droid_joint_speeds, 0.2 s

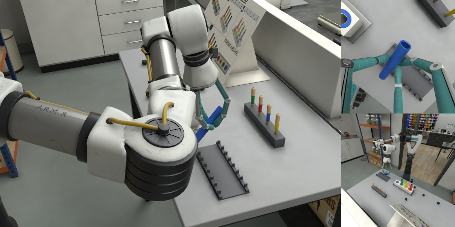R joints 68 56 -69 118 69 -93 154, 578 -263 100, 21 -3 -98, -11 -99 0, 13, tips 0 -26 201, 6 3 200, -5 3 201. Torso joints 426. Base. Camera 41 -855 679, 47 68 -56, 80 -60 -6

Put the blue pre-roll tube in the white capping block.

[-0.38, 0.23, -0.21, 0.63, -1.39, 0.79, 0.09, 1.00, 0.000, 0.000, 0.000, 0.000, 0.000, 0.000, 0.000, 0.000, 0.000, 0.000, 0.000, 0.000, 0.00]
